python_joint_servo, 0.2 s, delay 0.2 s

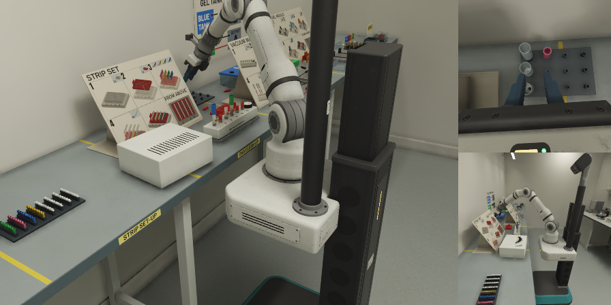R joints 32 40 81 -145 -37 -60, 713 -315 975, 56 6 -83, 8 -100 -2, 29. Torso joints 458. Base. Camera -444 1002 1463, 53 -73 -43, -82 -58 -2
arm.servo_j([0.557, 0.690, 1.407, -2.526, -0.650, -1.054])
arm.gripper.move(0.029)
torso.move(0.458)
base.move(0.000, 0.000, 0.000)

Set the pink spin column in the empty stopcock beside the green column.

arm.servo_j([0.521, 0.854, 1.195, -2.616, -0.581, -0.841])
